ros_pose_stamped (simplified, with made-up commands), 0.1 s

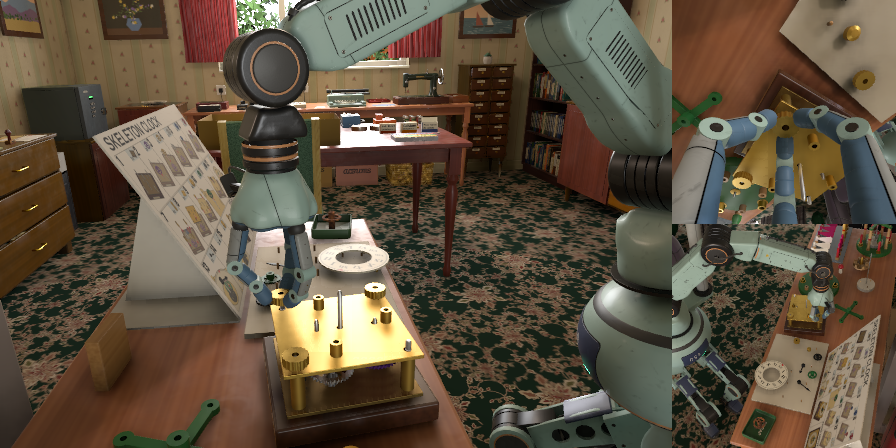R 433 365 100, 0 0 -100, -84 -54 0, 19, tips 0 -16 146, 16 9 146, -15 10 146. Base. Camera 200 816 360, 32 -89 -33, -94 -33 -2
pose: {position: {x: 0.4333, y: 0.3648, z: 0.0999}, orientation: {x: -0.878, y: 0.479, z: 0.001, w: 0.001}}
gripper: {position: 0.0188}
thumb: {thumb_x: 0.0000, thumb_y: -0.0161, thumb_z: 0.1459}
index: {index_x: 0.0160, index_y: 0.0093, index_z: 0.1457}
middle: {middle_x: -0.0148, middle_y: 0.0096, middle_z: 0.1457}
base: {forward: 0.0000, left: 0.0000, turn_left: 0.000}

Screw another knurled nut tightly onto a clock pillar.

pose: {position: {x: 0.4333, y: 0.3647, z: 0.0960}, orientation: {x: -0.878, y: 0.479, z: 0.001, w: 0.001}}
gripper: {position: 0.0043}
thumb: {thumb_x: 0.0000, thumb_y: -0.0045, thumb_z: 0.1405}
index: {index_x: -0.0007, index_y: 0.0009, index_z: 0.1367}
middle: {middle_x: -0.0001, middle_y: 0.0019, middle_z: 0.1377}
